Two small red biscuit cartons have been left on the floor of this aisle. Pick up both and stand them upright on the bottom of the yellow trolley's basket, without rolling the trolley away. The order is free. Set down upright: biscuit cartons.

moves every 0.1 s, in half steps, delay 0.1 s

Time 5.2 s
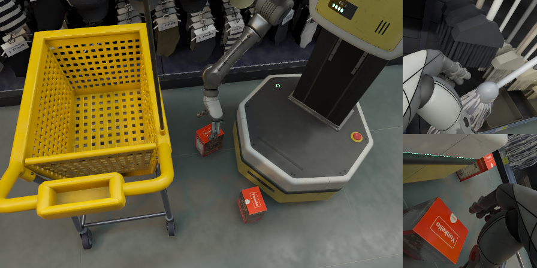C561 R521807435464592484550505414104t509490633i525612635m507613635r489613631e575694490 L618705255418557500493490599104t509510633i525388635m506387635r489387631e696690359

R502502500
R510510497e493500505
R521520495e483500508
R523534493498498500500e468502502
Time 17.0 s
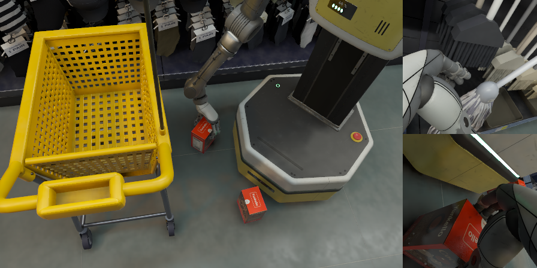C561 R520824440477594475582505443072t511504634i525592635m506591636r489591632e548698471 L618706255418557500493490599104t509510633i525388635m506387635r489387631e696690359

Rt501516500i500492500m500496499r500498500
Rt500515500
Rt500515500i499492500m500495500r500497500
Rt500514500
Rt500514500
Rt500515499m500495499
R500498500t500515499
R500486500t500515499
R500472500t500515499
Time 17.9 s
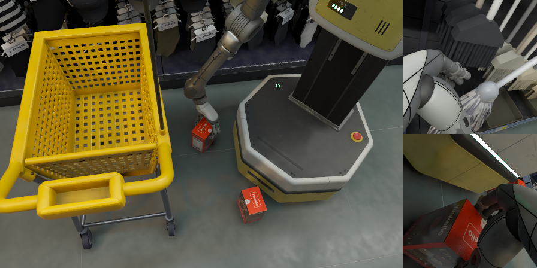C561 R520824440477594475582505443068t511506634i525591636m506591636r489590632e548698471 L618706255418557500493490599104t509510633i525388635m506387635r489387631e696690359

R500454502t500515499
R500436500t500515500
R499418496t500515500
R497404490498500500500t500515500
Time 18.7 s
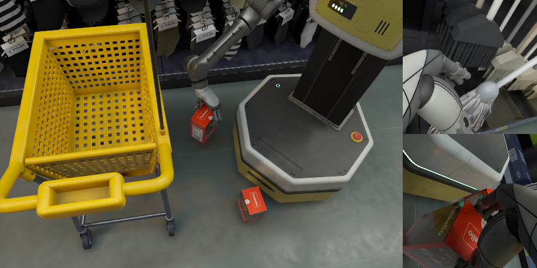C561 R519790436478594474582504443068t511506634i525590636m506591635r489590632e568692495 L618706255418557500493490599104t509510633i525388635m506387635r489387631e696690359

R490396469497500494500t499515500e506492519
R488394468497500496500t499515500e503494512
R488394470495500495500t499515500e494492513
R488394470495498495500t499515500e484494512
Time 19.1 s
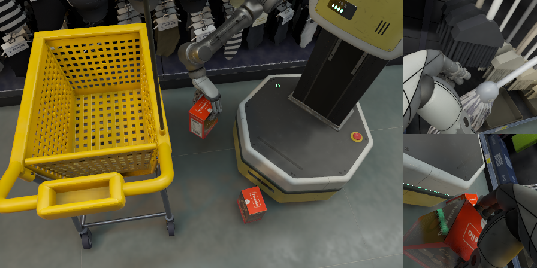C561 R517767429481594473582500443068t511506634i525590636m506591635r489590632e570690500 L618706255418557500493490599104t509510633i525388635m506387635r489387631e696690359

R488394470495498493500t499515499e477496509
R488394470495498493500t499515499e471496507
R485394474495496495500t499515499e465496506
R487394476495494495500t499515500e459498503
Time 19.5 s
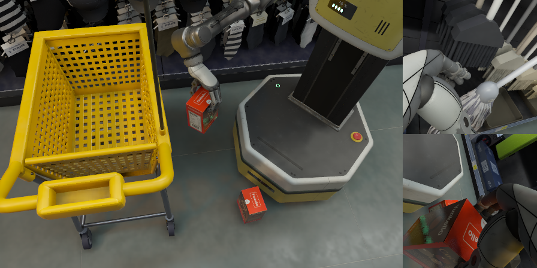C561 R514744423485594470583495444068t511506634i525590636m506591635r489590632e566689503 L618706255418557500493490599104t509510633i525388635m506387635r489387631e696690359

R487392476495494493500t499515500e454498500
R487392476493494493500t499515500e448496498
R487392478493494493500t499515500e442494497
R486392480493494493500t499515499e436492494
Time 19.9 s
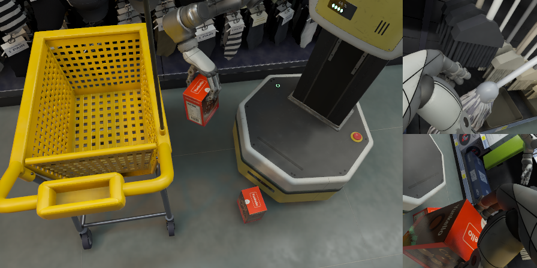C561 R512720417490593466585490448068t511506634i525590636m506591635r489590632e556688503 L618706255418557500493490599104t509510633i525388635m506387635r489387631e696690359

R484394482493492493500t499515499e420478508
R486392484493490493500t499515499e407464517
R486392486493490493500t498515500e410466507
R486392486491490493500t498515500
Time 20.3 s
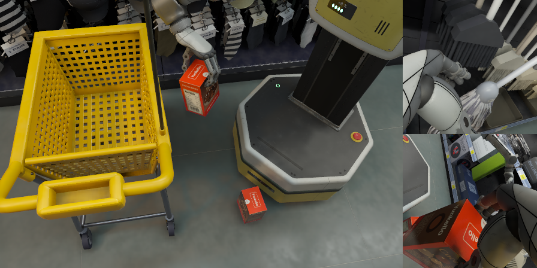C561 R509697413497592462587484454068t511506634i525590636m506591635r489590632e540683504 L618706255418557500493490599104t509510633i525388635m506387635r489387631e696690359

R484392486491488493500t498515500e411456501
R483392488491488491500t498515499i500493499e406440509
R477392491491490491500t498515499
R467394490491492493500t498515500
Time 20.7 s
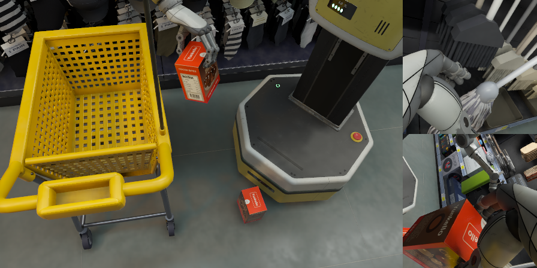C561 R506673410505590457590477462068t511506634i525590635m506591635r489590632e520673505 L618706255418557500493490599104t509510633i525388635m506387635r489387631e696690359

R451402488493496495500t498515500
R437414488t498515500m500496500
R423428490498506500500t498515500
R411442489500512502500t498515500
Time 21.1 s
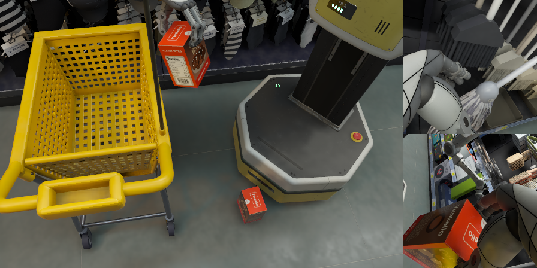C561 R494653408509588454590473465068t511506634i525590635m506591636r489590632e503662500 L618706255418557500493490599104t509510633i525388635m506387635r489387631e696690359

R402460490501518504500t498515499m500496499
R399476490503520506500t498515499
R396488491507522509500t498515499
R396496491509526509500t498515500
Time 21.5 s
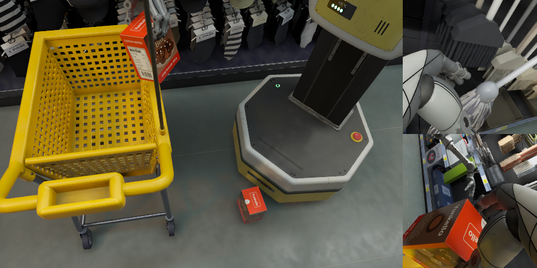C561 R473646405501589455585476454068t511506634i525590635m506591635r489590632e493653495 L618706255418557500493490599104t509510633i525388635m506387635r489387631e696690359

R394502491509526511500t498515500
R396508491509526511500t498515500
R398520492511528511500t498515500
R402532492511530509500t498515500
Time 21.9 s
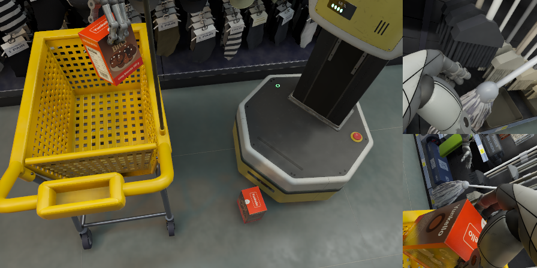C561 R449647403487592462576485437068t511506634i525590635m506591635r489590632e486646490 L618706255418557500493490599104t509510633i525388635m506387635r489387631e696690359

R412550491513530510500t498515500
R424568493513530512500t498515500
R444580493513528512500t498515499
R462586495513524510500t498515499
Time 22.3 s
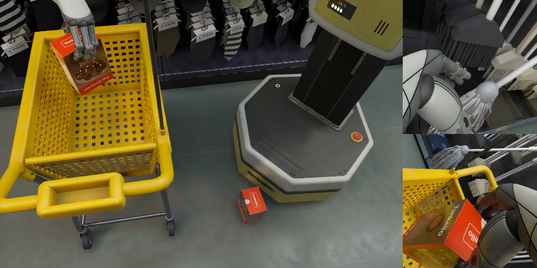C561 R430660402475594475561495421068t511506634i525590635m506591635r489590632e484645485 L618706255418557500493490599104t509510633i525388635m506387635r489387631e696690359

R480580498509518507500t498515499e515536490
R492566499507512505500t498515500
R500550500505508505500t498515500
R502534498503506504500t498515500
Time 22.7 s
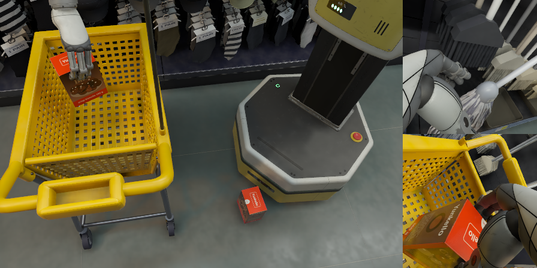C561 R425676401470594485551503414068t511506634i525590635m506591635r489590632e486651483 L618706255418557500493490599104t509510633i525388635m506387635r489387631e696690359

R504516499t498515500
Rt498515499
Rt498515499
Rt498515499
Rt497515500
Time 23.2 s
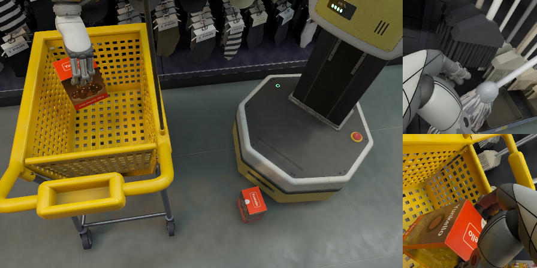C561 R425679401468594487550505413068t511506634i525590635m506591635r489590632e488654483 L618706255418557500493490599104t509510633i525388635m506387635r489387631e696690359

Rt497515500
Rt497515500
R504494502t497515499
Rt497515499
Rt497515499
Rt497515500
Rt497515500
R502502500t497515500
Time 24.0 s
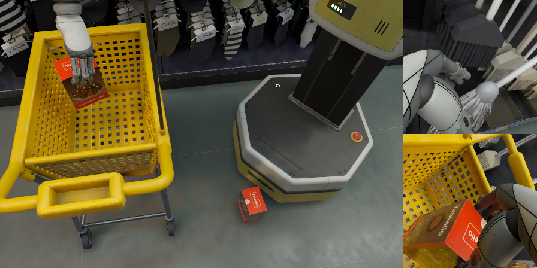C561 R425679401468594487550505413068t511506634i525590635m506591635r489590632e488654484 L618706255418557500493490599104t509510633i525388635m506387635r489387631e696690359

R502514500t497515499
R502528500t497515499
R502536500t497515499
R502542500t497515499
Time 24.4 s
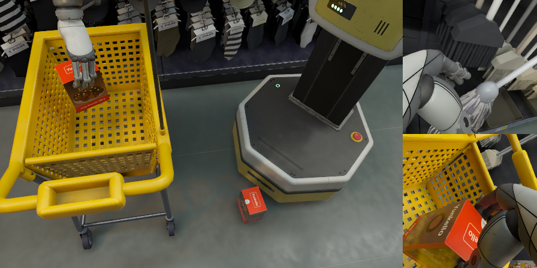C561 R425684401468594487550505413068t511506634i525590635m506591635r489590632e489655483 L618706255418557500493490599104t509510633i525388635m506387635r489387631e696690359

R502550498t497515500
R502558500t497515500r500497499
R502566500t497515500
R502568500t497515499m500496500
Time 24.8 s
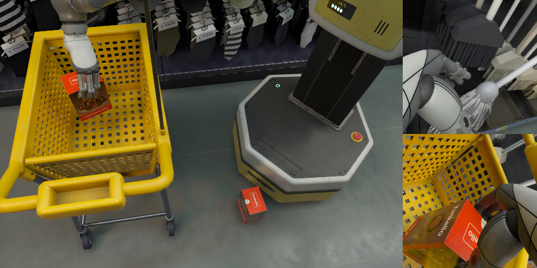C561 R425696401468594487550505413068t511506634i525590635m506591635r489590631e491659482 L618706255418557500493490599104t509510633i525388635m506387635r489387631e696690359

R502568500t497515499
R502564500t497515499
R502558500t497515499
R502550500t497515499
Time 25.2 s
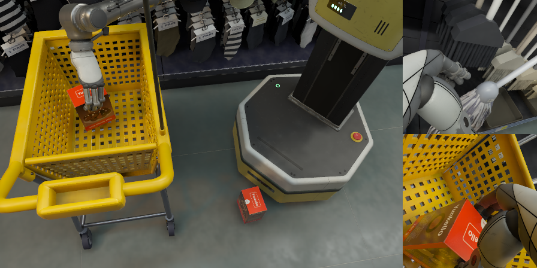C561 R425712401468594487550504413068t511506634i525590635m506591636r489590631e495664480 L618706255418557500493490599104t509510633i525388635m506387635r489387631e696690359

R502542502t497515499
R502534500t497515500
R502528500t497515500
R502520500t497515500
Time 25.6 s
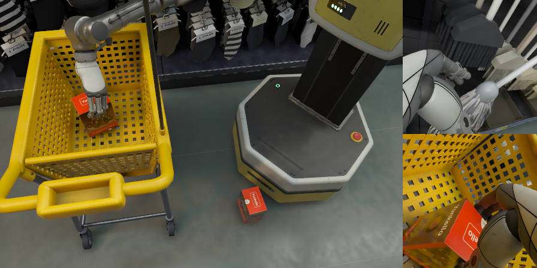C561 R425721401468594487550505413068t511506634i525590635m506591636r489590631e496667478 L618706255418557500493490599104t509510633i525388635m506387635r489387631e696690359

R502512500t497515499
R502504500t497515499
R502500500t497515499
Rt497515499
Rt497515499
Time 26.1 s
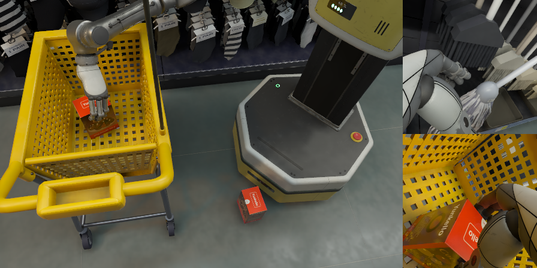C561 R425724401468594487550505413068t511506634i525590635m506591636r489590631e497668477 L618706255418557500493490599104t509510633i525388635m506387635r489387631e696690359

Rt497515499
Rt498507500i500497500m500498500r500499500
Rt500501500i500501500m500501500r500501500
R500496502t500499500
Ri500501500m500501500r500501500
Ri500501500m500501500r500501500
Rt500499500i500501500m500502500r500502500
R502496500t499496500i500505500m500505500r500505500
Rt499492500i500510500m500510500r500511500
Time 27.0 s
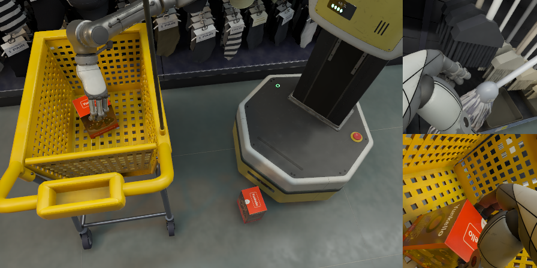C561 R425724401468594487550505413073t511504633i525592635m507593636r489592631e497668477 L618706255418557500493490599104t509510633i525388635m506387635r489387631e696690359

Rt498491500i500512500m500512500r500513500
Rt499491500i500510501m500512500r500512500
R500492500t499493500i500510500m500511500r500509500
R500480502r500508500
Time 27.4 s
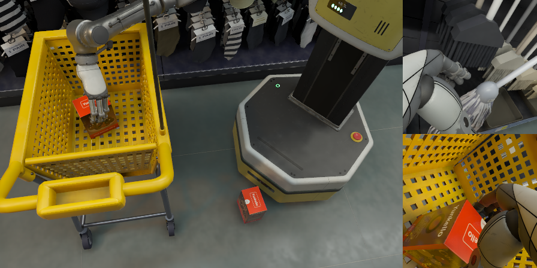C561 R425724401468594487550505413096t509493634i525605635m507605636r489606631e497668477 L618706255418557500493490599104t509510633i525388635m506387635r489387631e696690359

R500464504i500504499
R499448506t500499500e493490507
R497430506
R497412506500498498500
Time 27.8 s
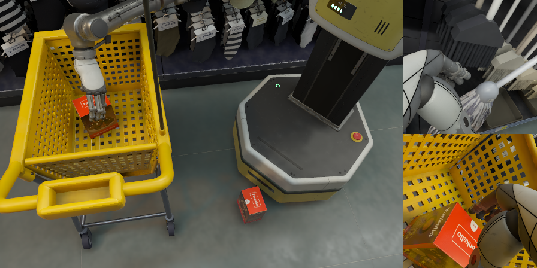C561 R425717402468594487550505413104t509490633i525610636m507612636r489613631e496667479 L618706255418557500493490599104t509510633i525388635m506387635r489387631e696690359

R501400504498494498500i500503499
R508392499496490500500
R521392493494488499500
R538398489492486497500
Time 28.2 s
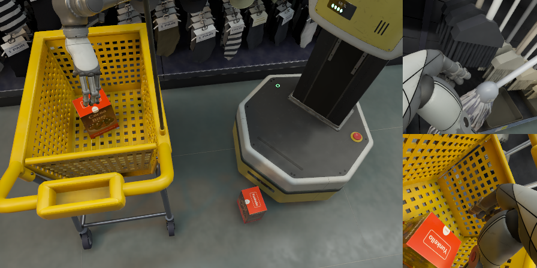C561 R425696402469594484553504415104t509489633i525610636m507612636r489613631e492660483 L618706255418557500493490599104t509510633i525388635m506387635r489387631e696690359

R558410487492482497500
R577426483492480497500
R591446479493480495500
R600466476495482495500e517516510
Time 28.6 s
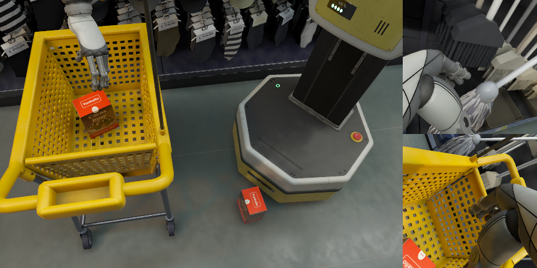C561 R437677399472593476563499422104t509489633i525610636m507612636r489614631e490655487 L618706255418557500493490599104t509510633i525388635m506387635r489387631e696690359

R604480474495482495500e521524507
R608488475493482495500e523528507
R610494475493484495500
R610498475495484495500
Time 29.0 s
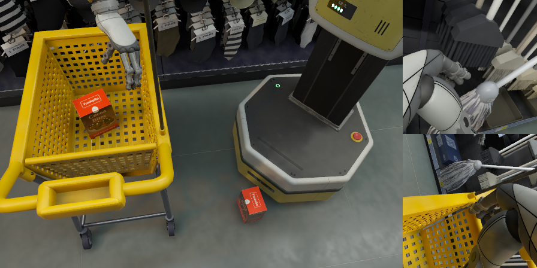C561 R460671394478592468573494432104t509489633i525610636m507612636r489614631e495659490 L618706255418557500493490599104t509510633i525388635m506387635r489387631e696690359

R610502473495482495500
R608506473495482495500
R608512473495480495500e524534487
R606520471494480497500e525536481
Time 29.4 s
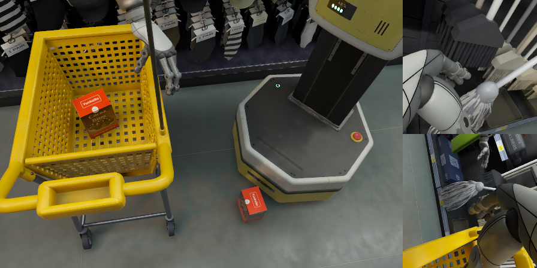C561 R483672388484591463580490441104t509489633i525610636m507612636r489614631e499665490 L618706255418557500493490599104t509510633i525388635m506387635r489387631e696690359

R600530470496478498500e525536477
R594542469498478498500
R586556470498478498500
R576568471498478500500
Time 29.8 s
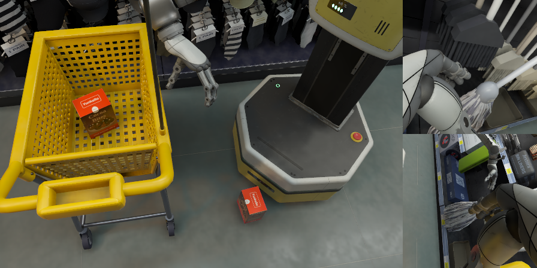C561 R505679381491591459588488455104t509489633i525610636m507612636r489614631e505672486 L618706255418557500493490599104t509510633i525388635m506387635r489387631e696690359

R564580470500478500500
R556588471502478502500e532536470
R550592474502478502500e534534470
R547594476502480502500e531530474
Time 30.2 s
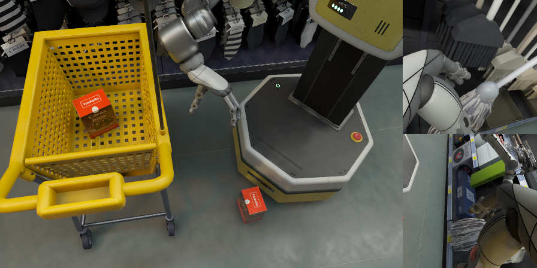C561 R520696375498591458595489470104t509489633i525610636m507612636r489614631e511680480 L618706255418557500493490599104t509510633i525388635m506387635r489387631e696690359

R547594476501480504500e527526473
R547592476501480504500e526524469
R549592476501482504500
R549592476500482504500
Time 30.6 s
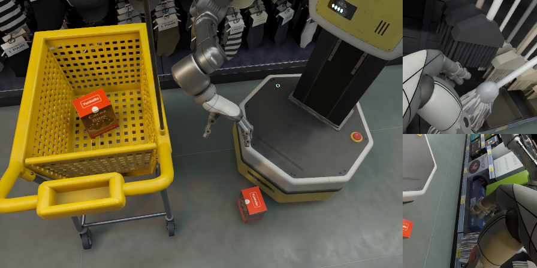C561 R531717369502591459599491485104t509489633i525610636m507612636r489614631e518686474 L618706255418557500493490599104t509510633i525388635m506387635r489387631e696690359

R549592478500482504500
R549592478501482504500
R549592478501484504500e529520457
R551592480501484504500e534520456
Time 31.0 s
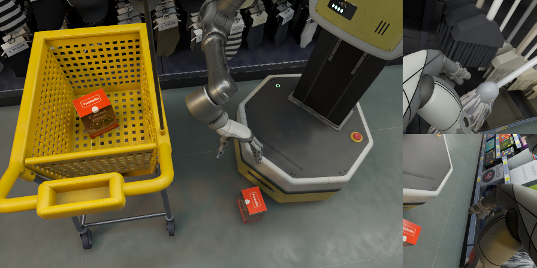C561 R542738364505592461600494499104t509489633i525610636m507612636r489614631e523690466 L618706255418557500493490599104t509510633i525388635m506387635r489387631e696690359

R551592480501484504500e532518454
R551590480500484504500e528514449
R551590482500484504500e531512447
R550586484501484504500
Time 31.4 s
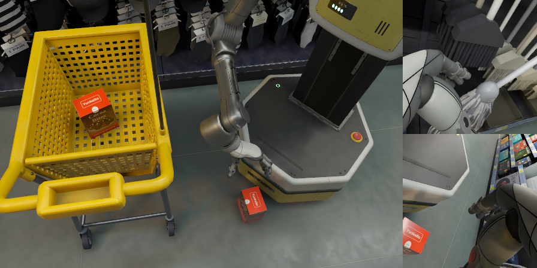C561 R553759359508592462599497512104t509489633i525610636m507612636r489614631e530694455 L618706254418557500493490599104t509510633i525388635m506387635r489387631e696690359

R546576486501486504500
R538564489500488504500
R529548493500492502500
R523534497500494502500
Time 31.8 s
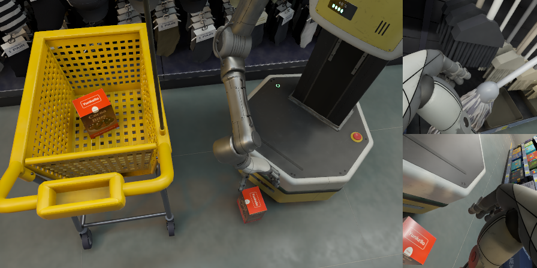C561 R563777356509593464597499523104t509489633i525610636m507612636r489614631e536695444 L618706254418557500493490599104t509510633i525388635m506387635r489387631e696690359

R514518498
R506508499
hold
hold
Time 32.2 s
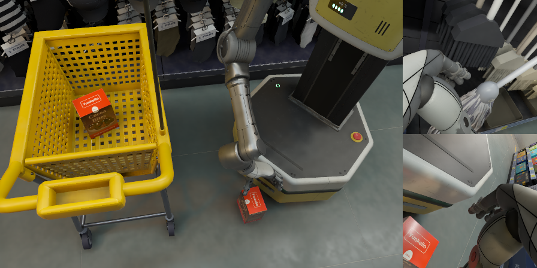C561 R566782355509593464597500526104t509489633i525610636m507612636r489614631e539696440 L618706254418557500493490599104t509510633i525388635m506387635r489387631e696690359

hold
hold
hold
R498498502
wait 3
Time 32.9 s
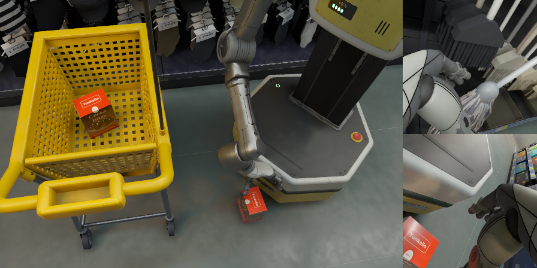C561 R566782355509593464597500525104t509489633i525610636m507612636r489614631e539696440 L618706254418557500493490599104t509510633i525388635m506387635r489387631e696690359

R500502500 L500500502
R500512500e502514496 L500510502e500514498
R500526500e502532498 L500526502e500532498
R500542502e500542498 L500540502e498542500
R500550502e501540494 L500548502e498542502
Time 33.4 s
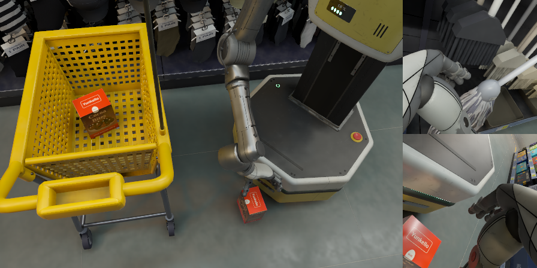C561 R566786355509593464597500525104t509489633i525610636m507612636r489614631e539699440 L618709255418557500493490599104t509510633i525388635m506387635r489387631e696693359

R500546500e503540494 L500546502e498540500
R500540500e500540496 L500540502e498540500
R500536502e500540500 L500536500e498540498
R500538502e500540500 L500536500e500540498
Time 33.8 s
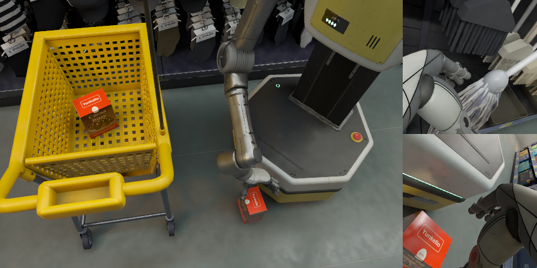C561 R566796355509593464597500525104t509489633i525610636m507612636r489614631e539708439 L618720255418557500493490599104t509510633i525388635m506387635r489387631e696702359

R500538502e500540500 L502536502e500540498
R500538500e500540498 L502536502e500540500
R500530500e498540502 L500530502e500540498
R500518500e495532505 L500516502e500532496
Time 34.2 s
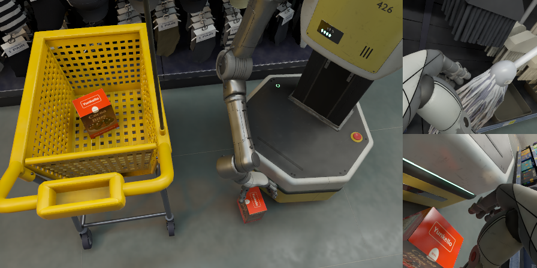C561 R566805355509593464597500525104t509489633i525610636m507612636r489614631e539716439 L618728255418557500493490599104t509510633i525388635m506387635r489387631e696711359

Re498514504 L500502502
hold
hold
hold
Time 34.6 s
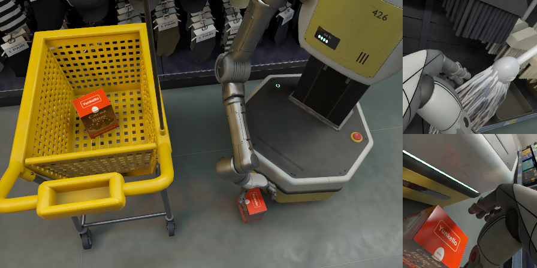C561 R566807355509593464597500525104t509489633i525610636m507612636r489614631e539721440 L618730255418557500493490599104t509510633i525388635m506387635r489387631e696715359

hold
R503512504
R505526509
R505540509
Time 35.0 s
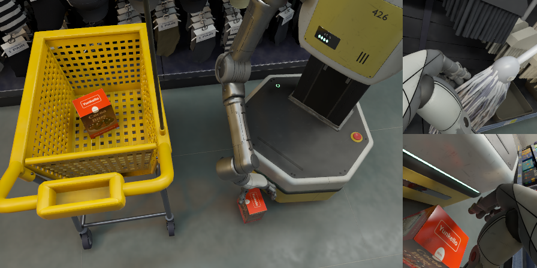C561 R566808355509593464597500525104t509489633i525610636m507612636r489614631e539721440 L618730255418557500493490599104t509510633i525388635m506387635r489387631e696715359

R503548506498498500500
R503550504
R502546502500500500500
R500536500
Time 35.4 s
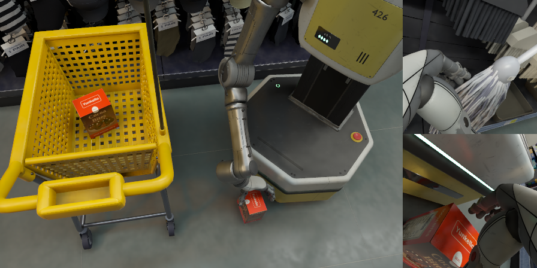C561 R568818357510593464596500526104t509489633i525610636m507612636r489614631e542720435 L618731255418557500493490599104t509510633i525388635m506387635r489387631e696715359

R500526500
R500512500
hold
hold
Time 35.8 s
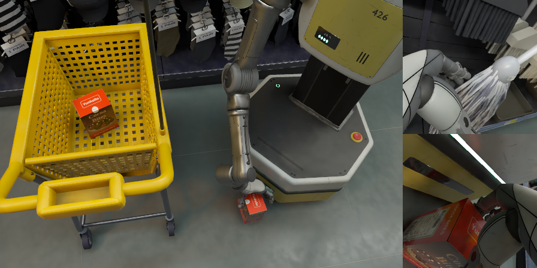C561 R568825357510593464597500526104t509489633i525610636m507612636r489614631e544720429 L618731255418557500493490599104t509510633i525388635m506387635r489387631e696715359

hold
Rt500503501i500501500m500499500r500498500
R500500500t501506501i500497500m500495500r500495500
hold
Rt501505500i500496500r500495500
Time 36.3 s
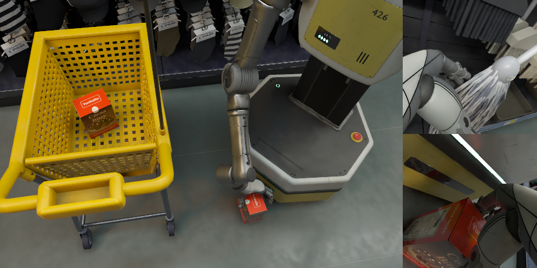C561 R567825357510593464597500526099t509494634i525608636m507610636r489610631e544720429 L618731255418557500493490599104t509510633i525388635m506387635r489387631e696715359

Rt501503500i500496500m500496500r500495500
Rt501504500i500496500m500496500r500495500
Rt501504500i500496500m500496500r500495500
Rt501504500i500496500m500496500r500495500
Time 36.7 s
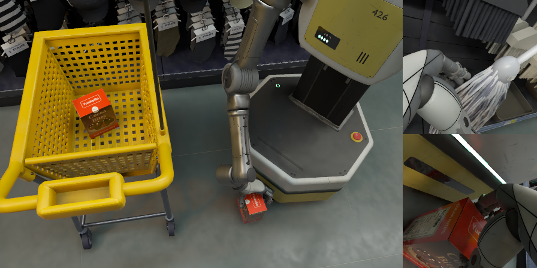C561 R567825357510593464597500526089t510499634i525603636m507605636r489604631e544720429 L618731255418557500493490599104t509510633i525388635m506387635r489387631e696715359

Rt501504500i500496500m500496500r500495500
Rt501504500i500496500m500496500r500495500
Rt501504500i500496500m500496500r500495500
Rt501504500i500496500m500496500r500495500
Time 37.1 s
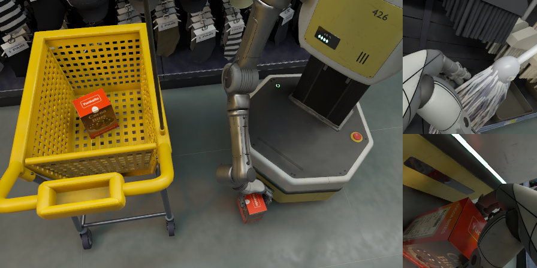C561 R567825357510593464597500526079t511504634i525598636m506600636r489598631e544720429 L618731255418557500493490599104t509510633i525388635m506387635r489387631e696715359

Rt501504500i500496500m500495500r500495500
Rt500499500i500496500m500495500r500495500
Ri500496500m500495500r500495500
Ri500496500m500495500r499500500
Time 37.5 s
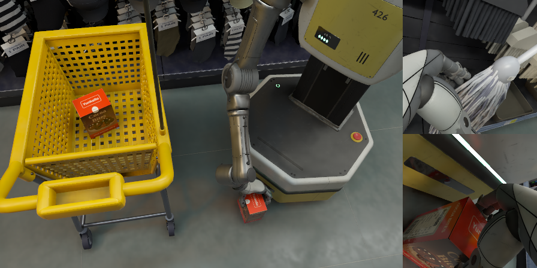C561 R567825357510593464597500526072t511505634i525594636m506594636r489593631e544720429 L618731255418557500493490599104t509510633i525388635m506387635r489387631e696715359

Ri500496500m500495500
Ri500496500m500495500r500502500
Rt500505500i500499500m500499499r500499500
Rt501511500i500498500m500499499
